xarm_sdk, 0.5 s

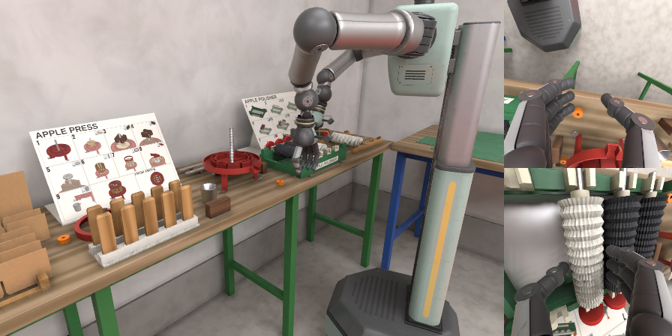R 449 -90 82, 14 40 -91, 30 86 42, 57, tips 0 -38 145, 23 36 146, 0 36 146, -23 36 146. L 355 283 103, 0 0 -100, 23 97 0, 40, tips 0 30 145, 23 -28 146, 0 -28 147, -23 -28 146. Base. Camera 41 1343 499, 41 -85 -34, -90 -43 -1
right.set_servo_cartesian([448.9, -90.2, 82.4, 155.0, -0.1, 160.7])
right.set_gripper_position(384)
right.move_thumb(0.0, -38.5, 144.6)
right.move_index(23.0, 35.6, 146.1)
right.move_middle(0.0, 36.3, 146.3)
right.move_ring(-23.0, 36.3, 146.3)
left.set_servo_cartesian([355.4, 283.3, 102.8, 179.9, -0.3, 166.6])
left.set_gripper_position(272)
left.move_thumb(0.0, 29.6, 145.1)
left.move_index(23.0, -28.0, 146.3)
left.move_middle(0.0, -28.4, 147.1)
left.move_ring(-23.0, -27.6, 146.4)
base.move(0.0, 0.0, 0.0)

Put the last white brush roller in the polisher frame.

right.set_servo_cartesian([448.2, -91.4, 120.5, 155.0, 0.0, 160.7])
right.set_gripper_position(389)
right.move_thumb(0.0, -37.9, 144.8)
right.move_index(23.0, 36.0, 146.1)
right.move_middle(0.0, 36.2, 146.4)
right.move_ring(-23.0, 36.2, 146.4)
left.set_servo_cartesian([355.4, 283.5, 102.8, 179.9, -0.3, 166.6])
left.set_gripper_position(274)
left.move_thumb(0.0, 30.2, 145.0)
left.move_index(23.0, -27.5, 147.1)
left.move_middle(0.0, -28.5, 147.0)
left.move_ring(-23.0, -28.0, 146.5)
